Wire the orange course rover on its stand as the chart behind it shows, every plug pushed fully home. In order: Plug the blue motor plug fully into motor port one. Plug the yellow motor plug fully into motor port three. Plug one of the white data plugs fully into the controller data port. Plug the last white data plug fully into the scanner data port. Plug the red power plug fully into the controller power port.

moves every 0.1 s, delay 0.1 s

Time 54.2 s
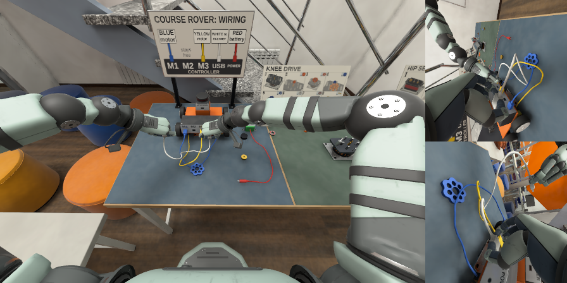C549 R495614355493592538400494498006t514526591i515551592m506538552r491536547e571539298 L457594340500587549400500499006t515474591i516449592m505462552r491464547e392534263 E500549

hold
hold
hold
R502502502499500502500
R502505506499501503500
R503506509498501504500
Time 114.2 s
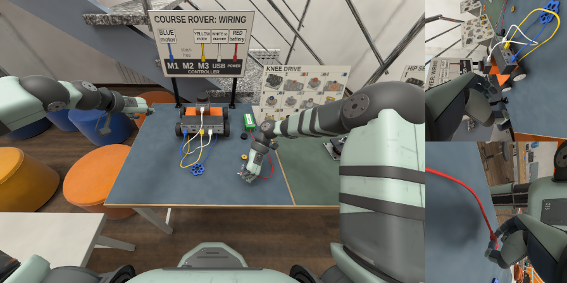C549 R528625319451587503492499400002t515527590i515548591m506536559r492534552e566535297 L433587358477585547410500456011t514477591i514444591m506463563r492466555e393532263 E500549

R487460523497528501500t501505498i501495498r500500498
R483467524497533502500
R480474525498535502500m500500497r500500498
R478481524498536502500
R477488524497536502500i501494497r500501498
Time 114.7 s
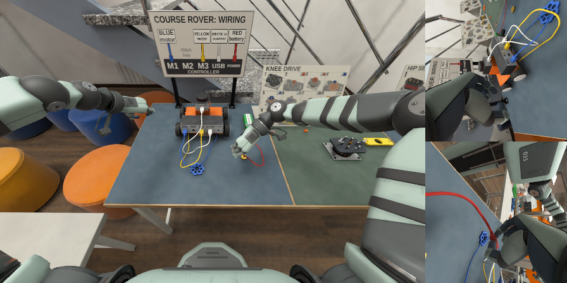C549 R519607334458587526439495421002t515527590i516548591m506536555r492534550e579531289 L433587358477585547410500456011t514477591i514444591m506463563r492466555e393532263 E500549

R478496523497535502500t500507498i501493497m500501499r500501498
R479503523499535502500t500508497i501492496e496498501
R480509522499535503500t501509496i502491495m500501499r500501499
R483513520499532503500t501510495i502490494
R487517518500526502500t501511494i502489493
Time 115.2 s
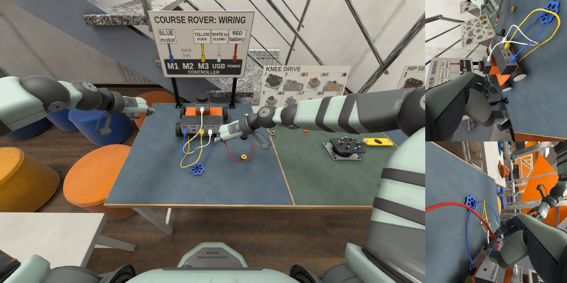C549 R507608347479587544404488476002t514528590i516547592m506538553r492536547e578529288 L433588358477585547410500456011t514477591i514444591m506463563r492466555e393532263 E500549

R491516515500518501500
R496513510500509501500t501510495i501491494
R499507505501504501500t502506498i499494496
R501503501501501500500t502504499i499495497
hold
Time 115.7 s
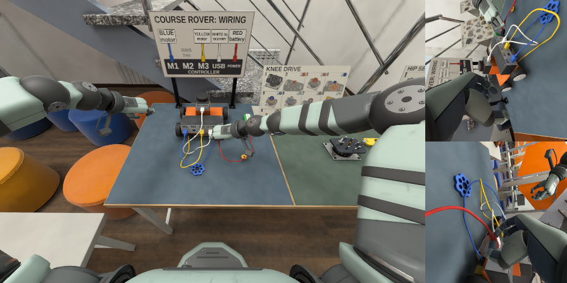C549 R504615354488587548401486499002t514528590i516548592m506538553r492536547e572531292 L433588358477585547410500456011t514477591i514444591m506463563r492466555e393532263 E500549

hold
hold
R501501502499500500500
R501502506497500500500
R501503510496500500500
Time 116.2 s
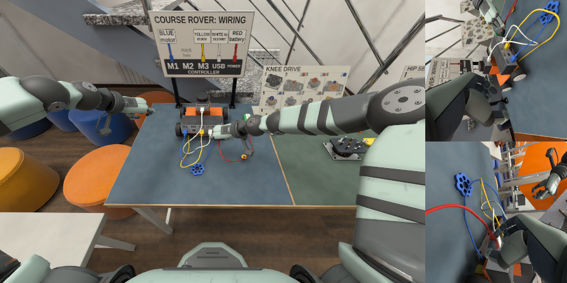C549 R504615355488587547401487499003t514528590i516548592m506538553r492536547e572532293 L433588358477585547410500456011t514477591i514444591m506463563r492466555e393532263 E500549

R501505513496500500500
R501504513497499501500 L501499499
R502503511498499501500
R502501507499500500500
R501500503
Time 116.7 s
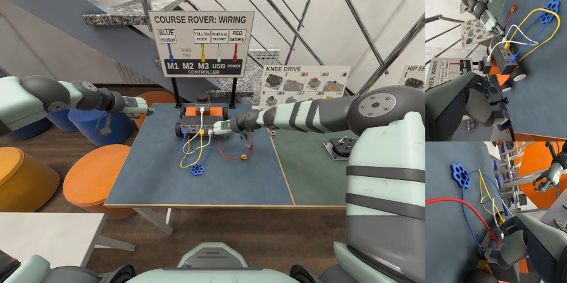C549 R504617361487590542401486499003t515528590i516548592m506538553r492536547e570537297 L433588358477585547410500456011t514477591i514444591m506463563r492466555e393532263 E500549

hold
hold
hold
R501499500
R501499500502501500500
R501499501
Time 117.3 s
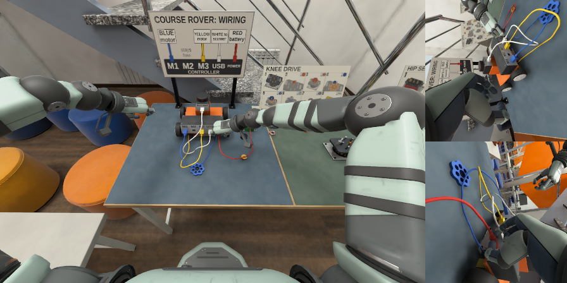C549 R504617362488590542401487499003t515528590i516548592m506538553r492536547e570537297 L433587358477585547410500456011t514477591i514444591m506463563r492466555e393532263 E500549

R501499502502501501500
R501499503
R501500503500499500500
R501499503
R501499504500499500500t501506498i501494497
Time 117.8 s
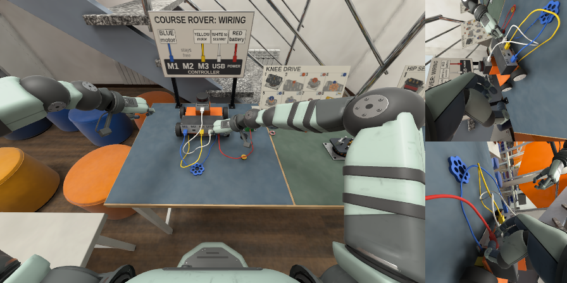C549 R504618364487589544401486499003t515527590i516547592m506538553r492536547e569538298 L433587358477585548410500456011t514477591i514444591m506463563r492466555e393532263 E500549

Rt501507497i501493496
Rt501508496i501492495
Rt501509496i501491495
Rt500511495i501490494
R501499501501500500500t501514494i502487492
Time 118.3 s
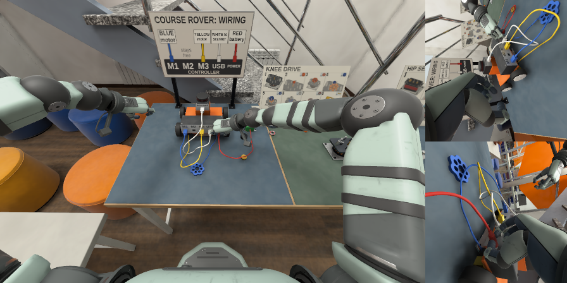C549 R504617365487589544401486498002t516527590i517547591m506538553r492536547e569539298 L433587358477585547410500456011t514477591i514444591m506463563r492466555e393532263 E500549

R501499500504500500500t501521488i502482486
R501499500506500500500t502522486i503480484
R502499501508500500500t503524485i505479483
R503499501509500500500
R503499504508499500500
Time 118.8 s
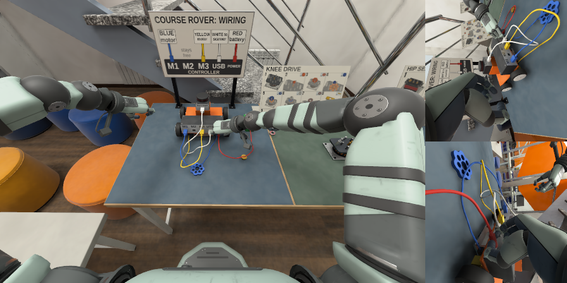C549 R504617365486585552401486497002t516528591i516547592m506538553r492536547e570538298 L433587358477585548410500456011t514477591i514444591m506463563r492466555e393532263 E500549

R503499507506498500500
R504499511503497500500
R504499513501496500500
R504499511501497500500
Rt497521485
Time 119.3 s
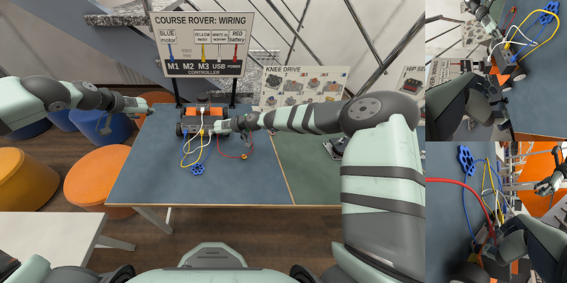C549 R504617368483581555402486489000t521530590i515548592m506538553r492536547e570540300 L433587359477585548410500456011t514477591i514444591m506463563r492466555e393532264 E500549

R504500507501502500500
R504499504501503500500
hold
Rt495520486i505478482
hold
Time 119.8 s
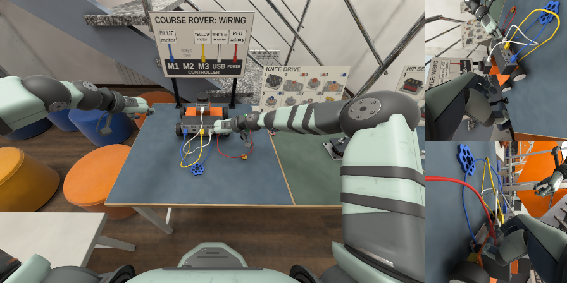C549 R504617367483581556401486490000t521530590i515548592m506538553r491536547e570540299 L433588359477585548410500456011t514477591i514444591m506463563r492466555e393532264 E500549

hold
R503500502t497511494i503487492
R502500500t501500500i500499500
Rt500499500i500501500
hold
R501500500t500499500i500501500
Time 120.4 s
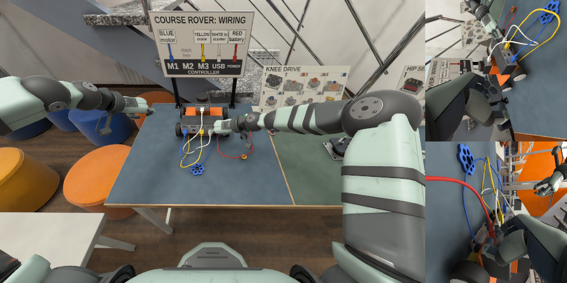C549 R504617367483581556401486490002t522529590i515549592m506538553r491536547e570539299 L433588358477585547410500456011t514477591i514444591m506463563r492466555e393532263 E500549

Rt500499500
R501497499t499495500i499505500
R500495498500501499500t496492500i499509499m500499504r500499504
R500492493497502497500t494493500m500500505r500498506
R500491487495503494500t495498500i500503499m500500505r500498506
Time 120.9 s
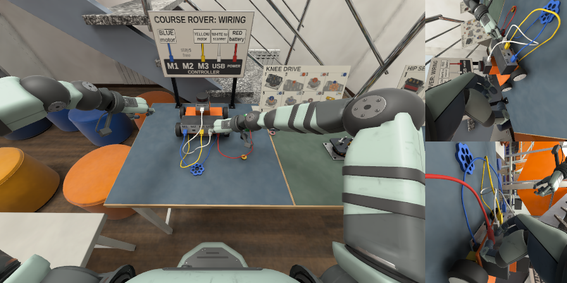C549 R504616366485581556401487492011t519523590i514556592m506537555r492535549e570538298 L433588358477585547410500456011t514477591i514444591m506463563r492466555e393532263 E500549

R499496483494504491500m499500505r500499504
R499503483493505491500t498501500i500499500m499500504r500500503
R500508490495503494500m500499504
R501509497
R502507500m500500501
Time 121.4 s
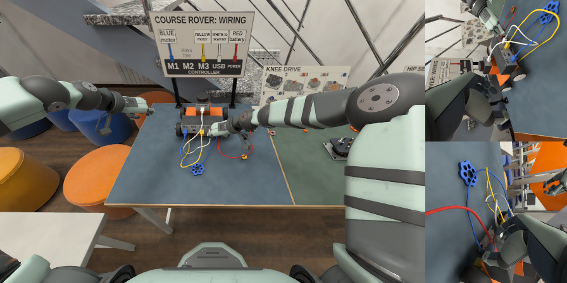C549 R505617360499588548400500498012t515522590i514557591m505536562r492534555e564531295 L433587358477585548410500456011t514477591i514444591m506463563r492466555e393532263 E500549

hold
hold
Ri500499500
Rt500501500
Rt500505500i501495500
hold
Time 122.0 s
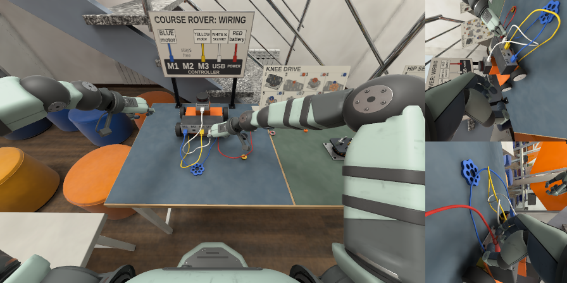C549 R505618360499588548400500498011t515523590i514556591m505537562r492534555e564532295 L433588358477585547410500456011t514477591i514444591m506463563r492466555e393532263 E500549

Ri500495500
R500500499i500495500
Rt500501500i500495500
R500499499t500501500i501495500
Rt500502500i501495500
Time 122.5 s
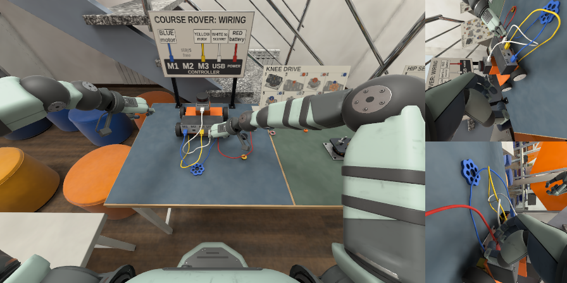C549 R504618360499588548400500498003t515527590i515549592m505537562r492534555e563532295 L433588358477585547410500456011t514477591i514444591m506463563r492466555e393532263 E500549

Rt500503500i501495500
R502499501t500504500i500496500
R503499504500499500500t500500499i500499499
R503499507500498500500t500506497i501494496m500500499r500500499
R503499510500497500500t501512494i502489493m500500497r500500497
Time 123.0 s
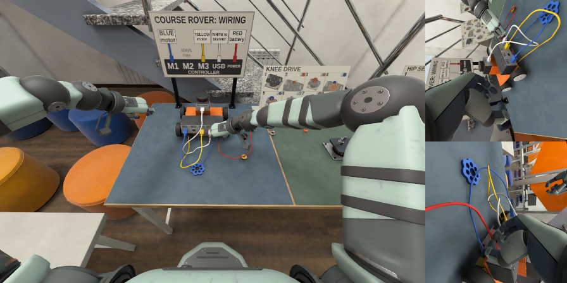C549 R505618361499588548400500497000t516529590i516545592m505537562r492534555e563532296 L433587358477585548410500456011t514477591i514444591m506463563r492466555e393532263 E500549

R503499514501497500500t501515492i503486491
R504499517502498500500m500500497
R505499517502499500500m500500497r500500498
Rr500500498
R505499509501503500500
